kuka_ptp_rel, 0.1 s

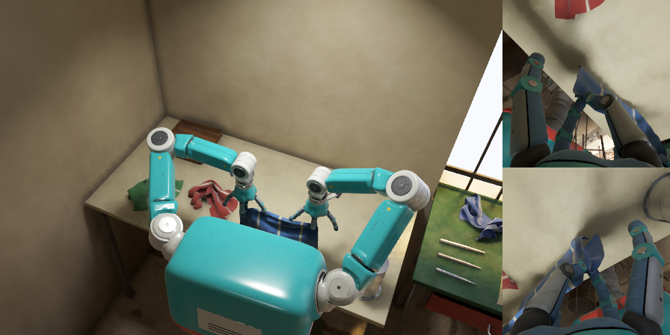R joints 131 52 -109 122 -59 62 75, 353 -124 175, -1 -1 -100, -100 -7 1, 0, tips 0 -3 124, 75 0 122, 0 10 124, -81 0 120. L joints 100 54 -72 126 -74 87 98, 335 124 174, 0 -1 -100, 100 7 0, 0, tips 0 3 123, 75 0 122, 0 -9 123, -76 0 122. Torso joints 334. Base. Camera -667 -269 1460, 66 24 -71, 35 -94 0

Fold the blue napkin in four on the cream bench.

R: PTP_REL {A1 -0.19, A2 -0.39, A3 -0.39, A4 1.49, A5 -1.14, A6 -1.28, A7 1.69}
L: PTP_REL {A1 -0.59, A2 -0.08, A3 -0.39, A4 1.64, A5 -0.93, A6 -0.67, A7 1.45}
